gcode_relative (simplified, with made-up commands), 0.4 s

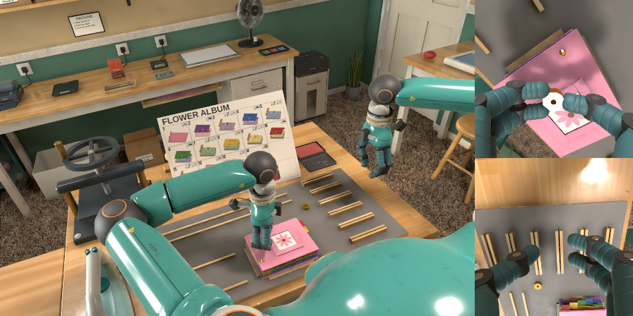R 430 -292 1029, 1 1 -100, -100 1 -1, 30, tips 0 -24 145, 12 23 146, -12 23 147. L 377 54 958, 0 -1 -100, 80 -61 0, 11, tips 0 16 130, 12 -12 131, -12 -12 131. Base. Camera -157 262 1638, 78 -23 -59, -35 -93 -10

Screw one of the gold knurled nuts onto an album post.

T1 G91 G1 X0.0 Y0.0 Z0.0 A0.0 B0.0 C0.0 S29.8
T2 G91 G1 X-22.7 Y20.4 Z-5.3 A-0.3 B0.0 C13.6 S0.0
